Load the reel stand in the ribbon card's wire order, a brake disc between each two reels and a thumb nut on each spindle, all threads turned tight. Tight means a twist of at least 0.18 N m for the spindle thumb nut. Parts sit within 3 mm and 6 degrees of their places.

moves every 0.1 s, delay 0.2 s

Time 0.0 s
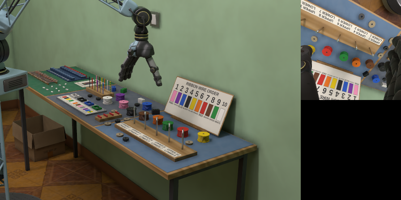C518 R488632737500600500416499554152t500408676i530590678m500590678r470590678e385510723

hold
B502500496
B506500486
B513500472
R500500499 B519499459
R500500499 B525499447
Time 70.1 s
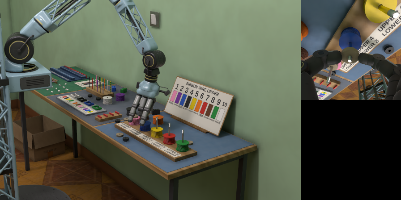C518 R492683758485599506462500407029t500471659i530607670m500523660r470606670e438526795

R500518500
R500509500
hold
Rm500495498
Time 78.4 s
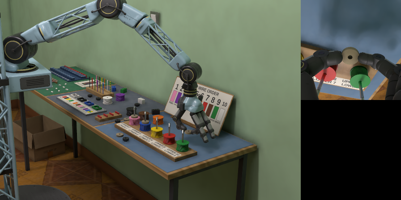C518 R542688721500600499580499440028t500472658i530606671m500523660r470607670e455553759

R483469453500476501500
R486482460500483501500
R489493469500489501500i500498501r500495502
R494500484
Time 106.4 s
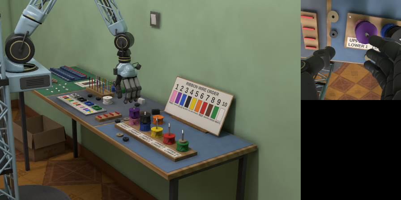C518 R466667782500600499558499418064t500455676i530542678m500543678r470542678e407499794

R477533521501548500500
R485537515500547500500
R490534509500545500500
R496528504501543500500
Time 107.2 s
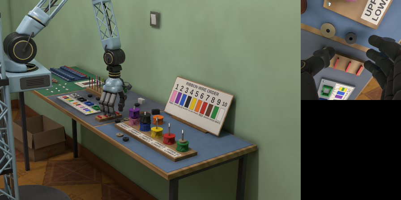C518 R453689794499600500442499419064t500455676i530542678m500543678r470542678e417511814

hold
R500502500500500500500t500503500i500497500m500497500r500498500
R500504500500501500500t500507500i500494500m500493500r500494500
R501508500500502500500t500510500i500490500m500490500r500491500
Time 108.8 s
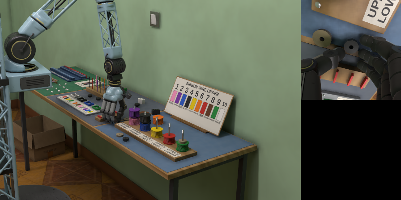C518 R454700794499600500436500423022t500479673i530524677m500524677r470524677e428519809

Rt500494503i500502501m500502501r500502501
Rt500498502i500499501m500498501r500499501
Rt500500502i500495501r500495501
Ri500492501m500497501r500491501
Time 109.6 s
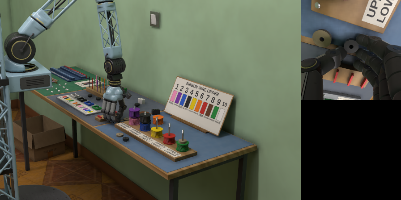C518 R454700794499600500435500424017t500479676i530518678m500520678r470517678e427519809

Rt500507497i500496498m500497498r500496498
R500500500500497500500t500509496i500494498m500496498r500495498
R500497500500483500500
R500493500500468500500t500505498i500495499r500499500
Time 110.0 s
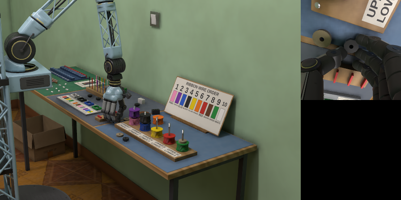C518 R454700794499600500436499423014t500481675i530517678m500518678r470514677e427519809

R500489499500460499500
R500485499500457499500t500505498i500494498
R500481500500456500500t500506498i500493498m500496499r500499500
R500478501500455501500t500507498
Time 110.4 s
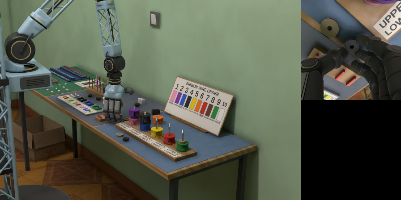C518 R454697794500600499477500403012t500482675i530518679m500518678r470512677e426516805

R501476500500454500500
R501474499500453500500i500493497
R501473499500451500500t500506498e479480481
R502473499500451500500e479481479
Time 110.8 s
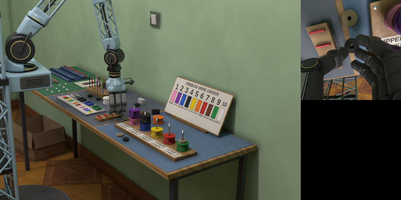C518 R454687794501600500542500409012t500483675i530518679m500518678r470511677e419509801

R503473498500450500500e479482478
R504472498499449500500e479484478
R504473499499449500500
R505473498500449501500
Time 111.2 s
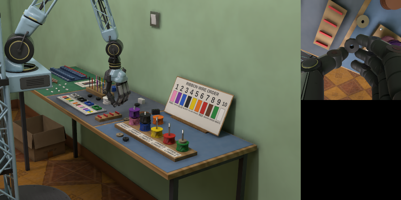C518 R455677793501600500588500453012t500483675i530518678m500518678r470511677e410501792

R506474497500449501500
R506475497500450500500
R507476498500452500500
R509477497500453500500
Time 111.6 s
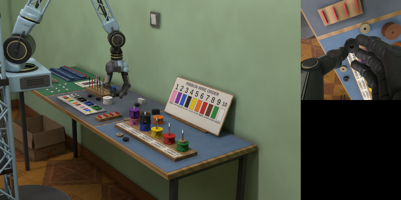C518 R457665793500600500594500535012t500483675i530518678m500518678r470511677e402495782

R511479496500454500500
R512481495499455500500
R515483495499455500500
R517486494500455501500
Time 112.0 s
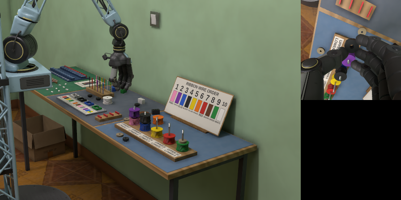C518 R461655791500600500550499586012t500483675i530518678m500518678r470511677e396492773

R519490493500455501500
R521497493500454500500
R522505493500453500500
R518514493500453500500
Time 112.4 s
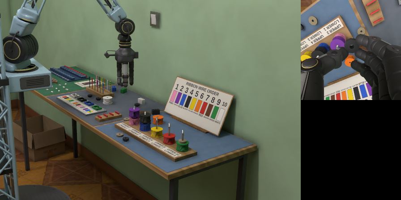C518 R468650789500600500487500599012t500483675i530518678m500518678r470511677e396492766

R513521494500452500500
R508523497500453499500
R504522499500454499500
R502520499499455499500e517517477
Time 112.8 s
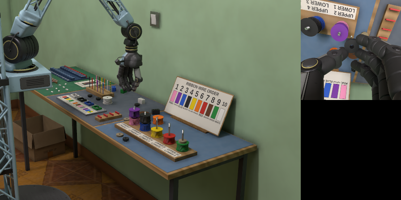C518 R475655786499600500432499574012t500483675i530518678m500518678r470511677e404498756

R501518499499456500500
R500514500500458500500
R500510500500462500500
R500506500500475499500
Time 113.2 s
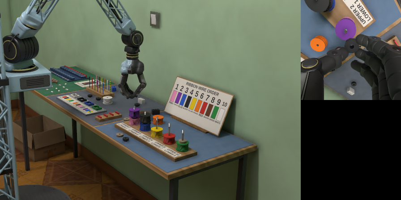C518 R476664786499600500400499508012t500483675i530518678m500518678r470511677e412506746

hold
hold
Rt500503499i500494498m500497499r500501500
R500500499500500500500
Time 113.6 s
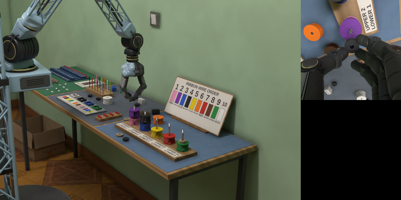C518 R476667786500600500402500478012t500483675i530518678m500518678r470511677e415509741

R502506493
R505512486500500501500
R505514487
R502511494
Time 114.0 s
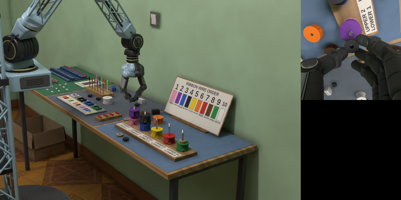C518 R477668784500600500402500478013t500482675i530517678m500518678r470512677e415510741

R500508500
R500508501
hold
hold
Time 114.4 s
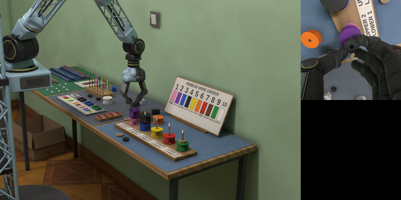C518 R478673782499600500402499479012t500482675i530517678m500518678r470512677e418513738

hold
hold
R500503500
R500505500t500506498i500493497r500499500
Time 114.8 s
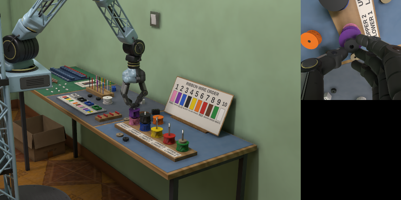C518 R478674782499600500402499479013t500482675i530517678m500518678r470512677e419514739

R500506500500500499500i500492497
R501504500500504499500
R503502500500522500500
R506500500500542500500
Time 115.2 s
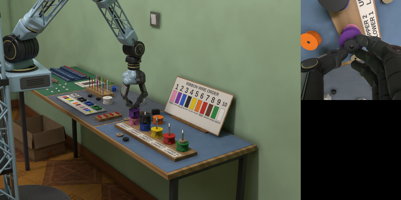C518 R478675782500600500402500478012t500482675i530517678m500518678r470512677e420515739

R507500499500552500500t500507498
R507500498501554500500t500508497m500496499r500499499
R506500497501554500500t500509496i500492497r500498499
R505500495500555499500m500495499
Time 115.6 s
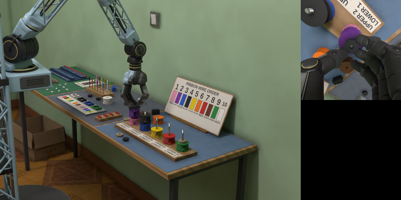C518 R480676781500600500407500538012t500482675i530517678m500518677r470511677e421513747

R504500494500557500500m500496499r500499500
R503500493500559500500
R501500492500559500500
R499500493500559500500
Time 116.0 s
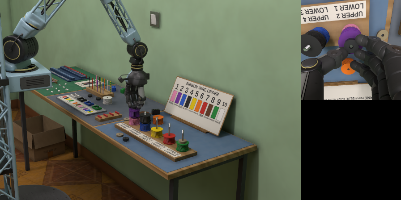C518 R482676779500600501465499594011t500483675i530517677m500517677r470510676e421510756

R497500493500559500500
R496500493500560500500
R494500495500560500500
R493500496500559500500
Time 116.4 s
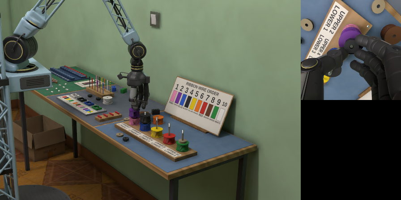C518 R482676776500600501548500588011t500483675i530517677m500517678r470510676e421508766

R492500498500559500500
R491500499500559501500
R491500501500559501500
R492500503500558500500
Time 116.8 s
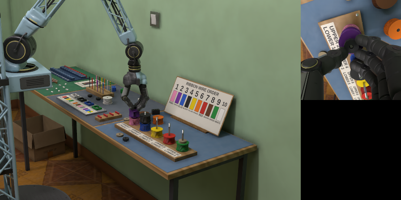C518 R479676774501600500598499519011t500483675i530517677m500517678r470510676e420507777

R492500505500557500500t500510497i500491497m500496499
R493500506500556501500
R494500507500556501500
R496500508500555500500t500508497i500492497
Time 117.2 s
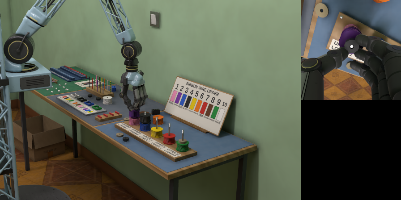C518 R476676774501600500579500439011t500483675i530517678m500517678r470510676e419507788

R497501508500554500500t500507497r500501500
R499501508500552501500t500505498i500493498m500496499
R500501509500551501500t500504498m500497499r500502501
R501501508500551500500i500494498
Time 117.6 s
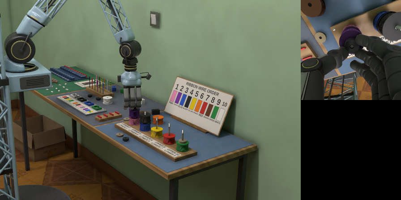C518 R475676777500600500511500401011t500483675i530518678m500517678r470510676e418508801

R502501508500550500500
R503501507501549501500i500493497m500497499
R504501506501549501500
R504501505500549500500
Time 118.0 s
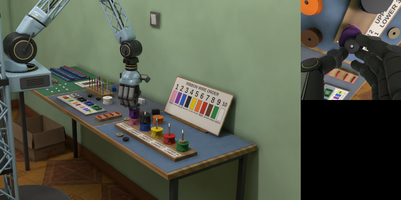C518 R476676780500600500441500419011t500483675i530518678m500518678r470511677e418512815

R505501504500548500500t500506498i500492498m500497499r500499500
R505501503500548500500
R506501502501548501500t500507497i500491497r500499499
R506501501501547501500i500492498m500497499
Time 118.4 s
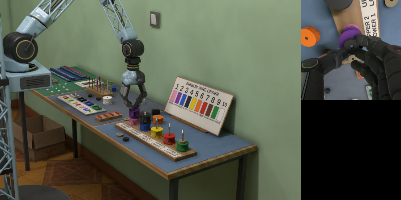C518 R478676781501600500403501478011t500483675i530517678m500517678r470511677e418518827

R505501500500544501500i500493498
R503501501500528500500
hold
R500501501500501500500
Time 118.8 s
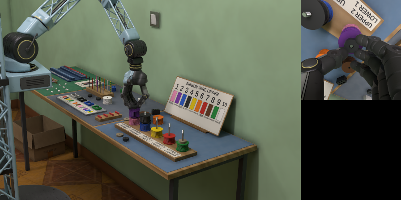C518 R481676781500600500409500541011t500482675i530517678m500517678r470510676e419526837

hold
hold
R499501501501500500500t500505498i500494498m500499499
Rt500502499i500498499m500499500
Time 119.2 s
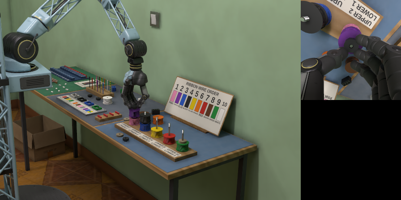C518 R481676781500600499411500545010t500483675i530517678m500516677r470510676e419527838

Rt500499500i500501500m500501500
Rr500501500
Rt500499500i500501500m500502500r500502500
Ri500501500
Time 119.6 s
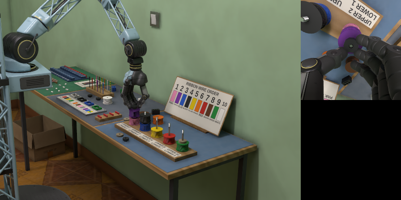C518 R481676781500600500411500546012t500481675i530518678m500516677r470510676e419527838

Rt500497500i500503500m500504500r500504500
R499500500500497500500t500492500i500507500m500507500r500510501e500502502
R497500499500481500500t500487500i500511500m500510501r500514502e499495495
R495500498499464500500t500490501i500508500m500509501r500514502
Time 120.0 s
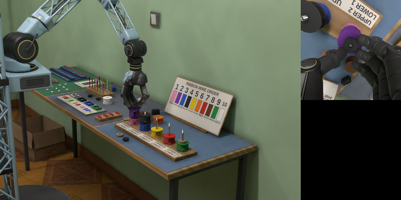C518 R481676781500600500411500545017t500479675i530520678m500519677r470513676e419527838

R495499497500455500500t500494500
R495499497500453500500t500498500m500503500
R496499496500453500500
R498499496500452500500r500502500
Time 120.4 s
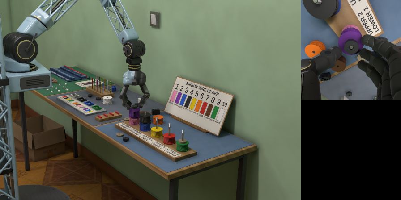C518 R479676781500600500400500495036t500469676i530529678m500528678r470527678e419523833

R500499496500452500500r500501500
R501499496500451500500
R502499496500450500500
R502499497500449500500
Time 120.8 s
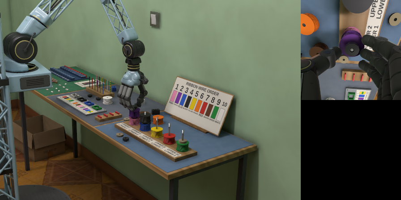C518 R478676779500600500427500432037t500469676i530529678m500529678r470529678e419516821

R501499499500447499500
R500500500500446500500
R500500499500446500500
R500500499500445500500
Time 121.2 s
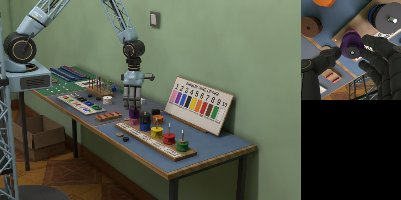C518 R479676778500600500495500400037t500469676i530529678m500529678r470529678e419511809

R499499499500444500500
R499499500500444500500
R500500500500444500500
R500500499500444500500
